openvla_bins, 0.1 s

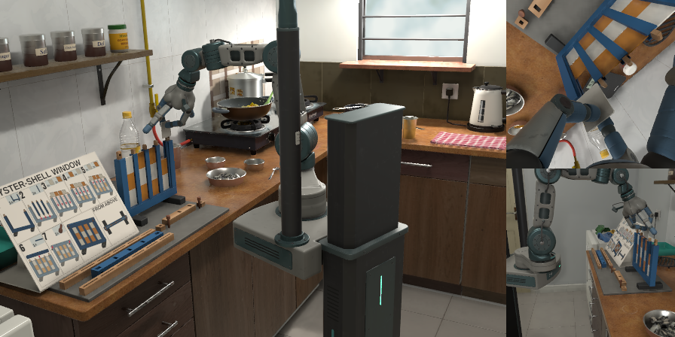R -287 -143 1927, -40 77 49, -78 -57 26, 0, tips 0 5 148, 126 0 135, 0 19 158, -127 0 135. Base. Camera 1548, -4 -95 -30

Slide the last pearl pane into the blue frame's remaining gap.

123 128 131 128 128 128 0 128 128 128 128 128 128 128 128 128 128 128 128 128 128 128
